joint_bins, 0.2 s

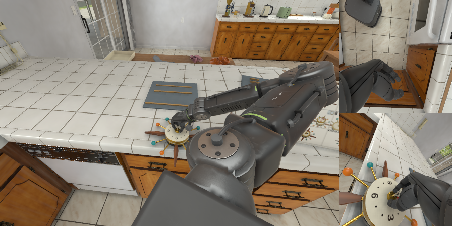R joints 72 121 -111 124 51 -20 35, 271 -493 70, 0 0 -100, 99 -15 0, 10, tips 12 24 105, 13 55 105, 6 37 59, -8 33 53, -18 34 48. L joints 11 97 -30 83 73 -62 -110, 382 714 170, 28 85 -44, 16 41 90, 21, tips 10 -18 104, 17 -47 105, 0 -56 107, -8 -34 51, -18 -31 46. Torso joints 849. Base. Head -62 43. Camera 91 -73 604, 35 -64 -68, -88 -47 0

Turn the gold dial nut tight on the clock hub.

128 128 128 128 128 128 128 49 127 125 127 128 131 127 128 128 128 128 128 128 128 128 128 128 128 128 128 128 128 128 66 128 128 128 128 128 128 128 128 128 128 128 128 128 128 128 128 128 128 128 128 128
